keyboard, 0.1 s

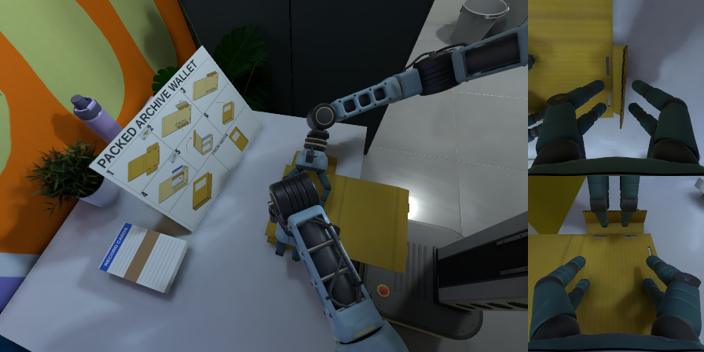R 32 614 263, -26 52 -81, -95 0 30, 80, tips 19 -48 131, 19 48 131, -19 48 131, -19 -48 131. L -2 593 148, -2 100 -7, -30 -8 -95, 35, tips 19 29 131, 19 -23 130, -19 -22 130, -19 27 131. Base. Camera 644, -11 87 48, 99 13 0

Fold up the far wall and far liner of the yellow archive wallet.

L> a2 r2 s7 i2 l1 x17 ring 0 -1 0
